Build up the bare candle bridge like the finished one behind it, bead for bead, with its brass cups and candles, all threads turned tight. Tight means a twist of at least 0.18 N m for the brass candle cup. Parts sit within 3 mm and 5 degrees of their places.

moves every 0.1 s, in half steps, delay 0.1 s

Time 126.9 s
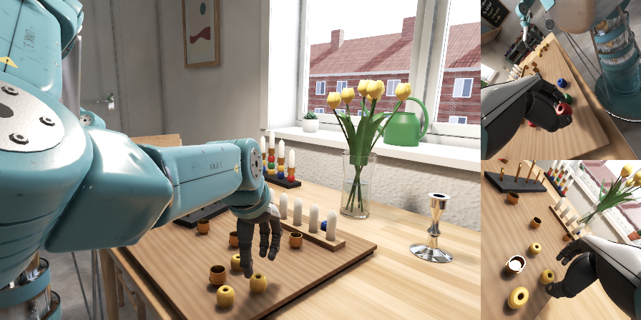C513 R508574373500600500553500585052t515513624i524580625m506580625e466511288 L401575475500600500426500567021t515470624i524434625m506434625e323493507

L587464458t501494498i499504499m500503499
L595478456t500496499i499503499m500502499
L598484454t500498499i499502499m500501499
L598488454t500497499
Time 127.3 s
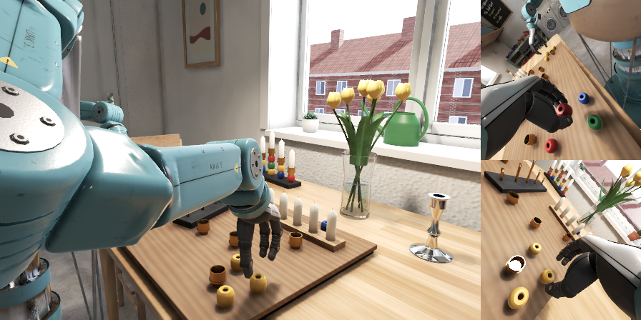C513 R508574373500600500553500585052t515513624i524580625m506580625e466511288 L417568467499600500426500567023t515472624i524434625m506434625e334511507

L597490452t501493498i499504499m500503499
L596492453t501487497i499506499m500506498
L596492453t502481495i499510498m500509497
L597492452t502481494i499510497
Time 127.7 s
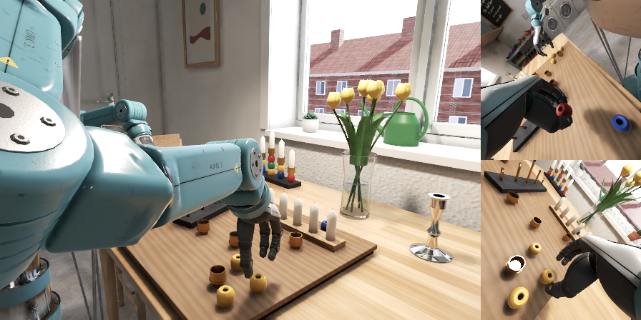C513 R508574373500600500553500585052t515513624i524580625m506580625e466511288 L440566456499600500426499567022t515471624i524434625m506434625e356528503

L596492453t501482495
L588496455t501486496i499508498m500507498
L576502463t501489497i499506499m500505499
L554510474t501490498i499505499m500504499
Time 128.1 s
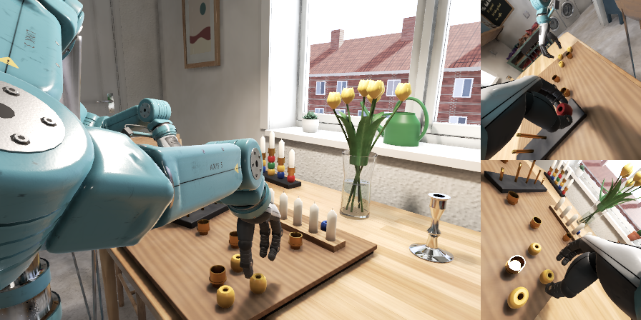C513 R508574373500600500553500585052t515513624i524580625m506580625e466511288 L457565447499600500426499568021t515471624i524434625m506434625e379533496

L531516486t501493498i499504499m500504499
L512512493t501495499i499503499m500503499
L503506498t500497499i499502499m500502499
Lt500498500m500501500
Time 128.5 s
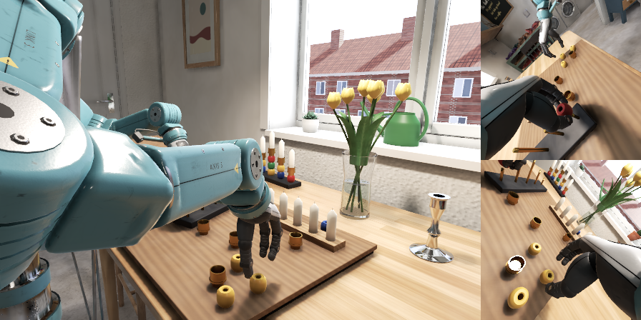C513 R508574373500600500553500585052t515513624i524580625m506580625e466511288 L465567443499600500426499568023t515471624i524434625m506434625e386534491

Lm500502499
Lt501493498i499504499m500503499
R500508500t500507500i500494500m500495500 L498500501t501491498m500504499
R499522498t500512500i500489500m500489500 L498504501499498498500m500503499
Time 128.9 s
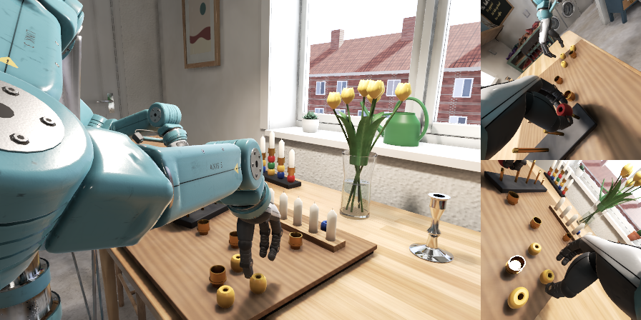C513 R508574373500600500553500585052t515513624i524580625m506580625e466511288 L465567443500600500426500568023t515472624i524434625m506434625e386534491

R499534498499498498500t500513500i500488500m500488500 L498510501t501491498i499505499m500504499
R500540500t500503500i500498500m500499500 L498516501
R502538499t501514497i499493498m500494498 L498524501
R500528500t500501500i500497500m500496500 L500528500t500493498
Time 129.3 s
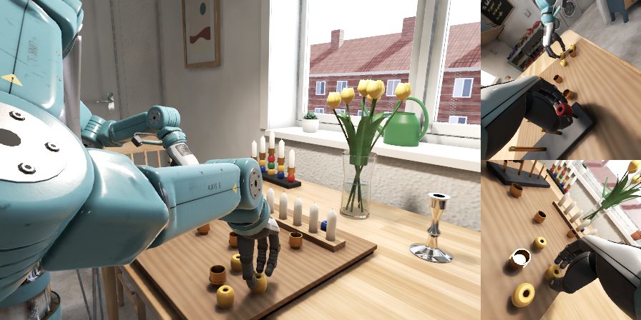C513 R508581373501600500553500585032t515524624i524570625m506571625e465514289 L465570444500600500426501567022t515471624i524434625m506434625e385535491

R500516500t500502500m500496500 L500530500i499504499m500503499
Rt501505499i500498500m500498500 L500532500t500494498
Rt502522493i499491497m500492496 L500528500
Rt503525491i498489496m500491496 L500520500t501493498
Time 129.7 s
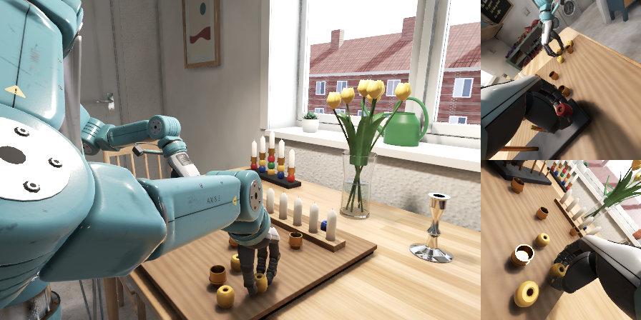C513 R508584373501600500553500585024t515528624i524567625m506567625e464516290 L465576444500600500426500567023t515472624i524434625m506434625e383537490

R500492500t501517495i499492498m500493497 L500512500t501490498i499505499m500504499
R500478500i499490497m500491497 Lt501488497i499506499m500505498
R500470500i499491498m500492498 Lt501487497m500506498
R500470500t501514496i499492498m500493498 Lt501489497
